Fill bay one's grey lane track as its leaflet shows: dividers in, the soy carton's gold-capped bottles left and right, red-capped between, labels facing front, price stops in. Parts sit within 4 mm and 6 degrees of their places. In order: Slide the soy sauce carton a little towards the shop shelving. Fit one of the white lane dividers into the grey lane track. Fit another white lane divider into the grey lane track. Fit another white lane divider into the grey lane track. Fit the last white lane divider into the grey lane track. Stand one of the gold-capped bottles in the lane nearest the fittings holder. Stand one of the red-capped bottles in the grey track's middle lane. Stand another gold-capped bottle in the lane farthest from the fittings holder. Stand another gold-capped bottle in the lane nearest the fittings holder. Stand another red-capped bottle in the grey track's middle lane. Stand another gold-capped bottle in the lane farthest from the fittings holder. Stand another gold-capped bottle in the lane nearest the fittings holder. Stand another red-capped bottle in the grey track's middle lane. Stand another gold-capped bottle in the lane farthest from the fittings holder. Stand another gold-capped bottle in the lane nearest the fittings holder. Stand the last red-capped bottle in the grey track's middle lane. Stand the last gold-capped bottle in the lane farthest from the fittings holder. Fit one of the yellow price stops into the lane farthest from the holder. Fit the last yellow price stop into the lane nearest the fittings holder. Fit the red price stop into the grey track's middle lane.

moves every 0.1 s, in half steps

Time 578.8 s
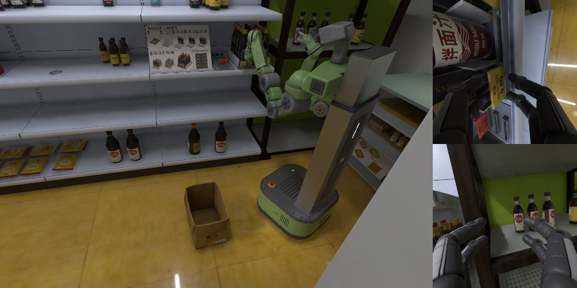C536 R646577675498483599599511503064t518460646i518540647m482541646r482460647e643664616 L552630670489585552512553416022t519512647i518474647m482474647r482511647e580624581

hold
hold
L500488497
L500476497
Re502500499 L501464494e495486512
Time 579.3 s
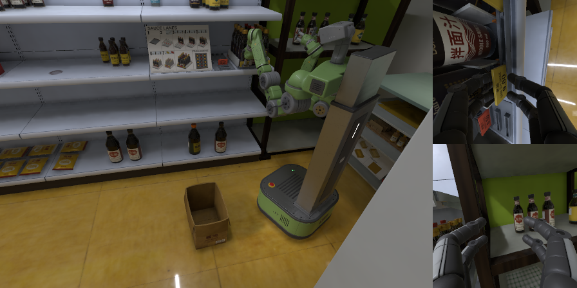C536 R646577675498483599599511503064t518460646i518540647m482541646r482460647e643664616 L552627670489585551512553416022t519512646i518474647m482474647r482511647e580622581

L503456487
L503454463
L498460444
L460472455
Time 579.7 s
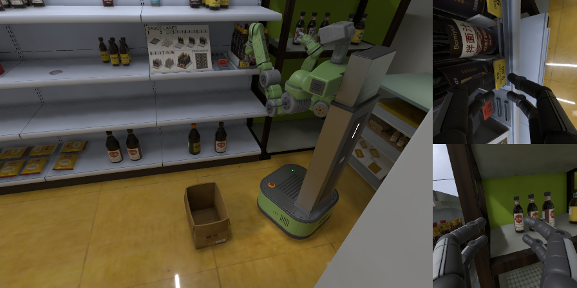C536 R646577675498483599599511503064t518460646i518540647m482541646r482460647e643664616 L552619663489585552512553416022t519512646i518474647m482473647r482511647e580619579

L421484480
L399494503502498499500
L398500517
L402506532504496499500
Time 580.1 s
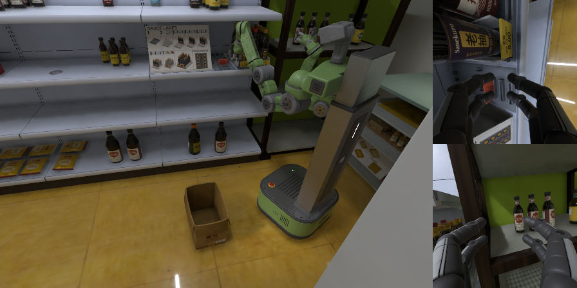C536 R646577675498483599599511504064t518460646i518540647m482541646r482460647e643664616 L530618664490585552513553416022t519512646i518474647m482473647r482511647e569614579

L411508543507492499500
L426510548508492501500
L443510544508492501500
L461508532507494502500
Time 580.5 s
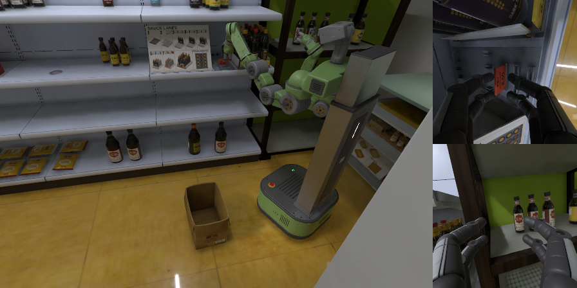C536 R646577675498483599599511504064t518460646i518540647m482541646r482460647e643664616 L517620673488583554518555419022t519512646i518474647m482473647r482511647e561608584

L477504519507496502500
L490500510
hold
hold
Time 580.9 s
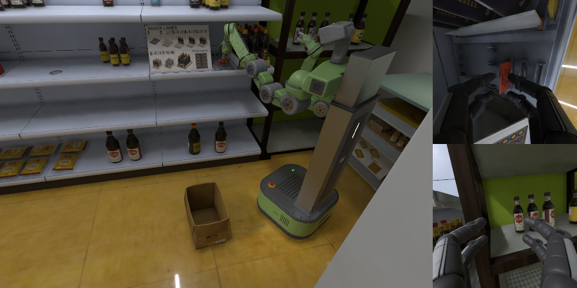C536 R646577675498483599599511504064t518460646i518540647m482541646r482460647e643664616 L513621676487582556519558420022t519512646i518474647m482473647r482511647e560607585

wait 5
L503498497
hold
hold
hold
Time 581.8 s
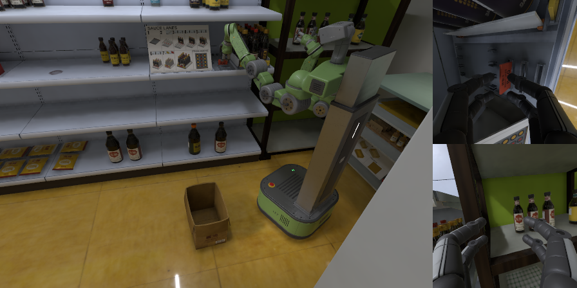C536 R646577675498483599599511503064t518460646i518540647m482541646r482460647e643664616 L514621676487582556519558421022t519512646i518474647m482473647r482511647e560607585

L500502503
L498508510
L499516514498500501500
L499524514
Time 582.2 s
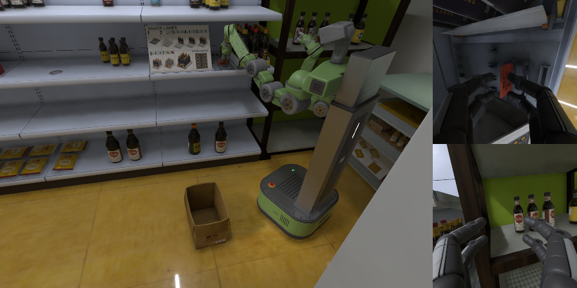C536 R646577675498483599599511503064t518460646i518540647m482541646r482460647e643664616 L513623678487582555519557420022t519512646i518474647m482473647r482511647e560607586

L498530507
L498532501
L499526498
Re502502499 L500516497e495526504
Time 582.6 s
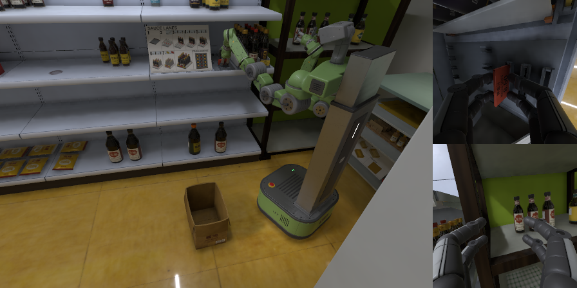C536 R646577675498483599599511503064t518460646i518540647m482541646r482460647e643664616 L512629679486582556519557420022t519512646i518474647m482473647r482511647e559611587

L502508496
L503502497
hold
hold
Lt500491497i500505500m500505500r500499500
